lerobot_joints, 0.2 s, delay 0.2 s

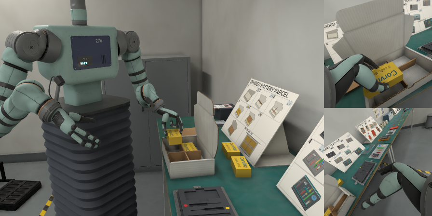R joints -3 29 10 128 74 -83 99, 410 -250 225, 27 84 -47, 81 -46 -36, 81, tips 13 -10 103, 18 89 104, 3 90 105. L joints 3 19 -38 123 10 -103 129, 386 134 103, 35 -32 -88, -68 -73 0, 29, tips 12 -11 104, 12 -68 105, 6 -38 53. Torso joints 327. Base. Camera 1018 -649 463, -64 73 -25, 76 65 -4
{"right_j1.pos": -3.2, "right_j2.pos": 29.4, "right_j3.pos": 9.5, "right_j4.pos": 128.5, "right_j5.pos": 74.1, "right_j6.pos": -82.8, "right_j7.pos": 99.0, "right_grip.pos": 100, "right_thumb_x.pos": 12.6, "right_thumb_y.pos": -10.3, "right_thumb_z.pos": 103.3, "right_index_x.pos": 17.8, "right_index_y.pos": 89.0, "right_index_z.pos": 104.3, "right_middle_x.pos": 3.4, "right_middle_y.pos": 89.6, "right_middle_z.pos": 105.3, "left_j1.pos": 3.1, "left_j2.pos": 18.9, "left_j3.pos": -37.5, "left_j4.pos": 123.4, "left_j5.pos": 9.7, "left_j6.pos": -103.3, "left_j7.pos": 129.2, "left_grip.pos": 37, "left_thumb_x.pos": 12.4, "left_thumb_y.pos": -11.0, "left_thumb_z.pos": 104.5, "left_index_x.pos": 12.4, "left_index_y.pos": -68.2, "left_index_z.pos": 105.0, "left_middle_x.pos": 5.6, "left_middle_y.pos": -37.9, "left_middle_z.pos": 53.0, "t1.pos": 327.1, "forward.pos": 0.0, "left.pos": 0.0, "turn_left.pos": 0.0}

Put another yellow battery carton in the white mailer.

{"right_j1.pos": -3.2, "right_j2.pos": 29.4, "right_j3.pos": 9.5, "right_j4.pos": 128.5, "right_j5.pos": 74.1, "right_j6.pos": -82.8, "right_j7.pos": 98.9, "right_grip.pos": 100, "right_thumb_x.pos": 12.6, "right_thumb_y.pos": -10.3, "right_thumb_z.pos": 103.3, "right_index_x.pos": 17.8, "right_index_y.pos": 89.0, "right_index_z.pos": 104.3, "right_middle_x.pos": 3.4, "right_middle_y.pos": 89.6, "right_middle_z.pos": 105.3, "left_j1.pos": 3.0, "left_j2.pos": 18.7, "left_j3.pos": -38.3, "left_j4.pos": 121.3, "left_j5.pos": 8.0, "left_j6.pos": -101.9, "left_j7.pos": 129.9, "left_grip.pos": 17, "left_thumb_x.pos": 13.0, "left_thumb_y.pos": -25.7, "left_thumb_z.pos": 102.7, "left_index_x.pos": 13.8, "left_index_y.pos": -54.4, "left_index_z.pos": 103.2, "left_middle_x.pos": 5.6, "left_middle_y.pos": -37.9, "left_middle_z.pos": 52.9, "t1.pos": 327.1, "forward.pos": 0.0, "left.pos": -0.1, "turn_left.pos": 0.0}
